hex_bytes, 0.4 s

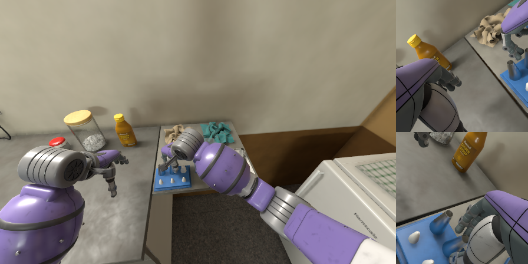R -104 478 355, 0 100 0, -62 0 78, 30, tips 14 24 125, 24 69 125, 6 70 125, -10 40 66. L -257 416 271, 1 100 1, 10 0 -100, 96, tips 15 12 123, 21 -106 124, 4 -106 125, -13 -107 122. Base. Head -6 40. Camera 1431, 0 64 76, 100 0 0

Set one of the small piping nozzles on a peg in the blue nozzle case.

7B17AE5DB7FF8008A0AF3800800800800800800800800800800800800800800800800800800000800800800800800800800800800800800800800800800800800
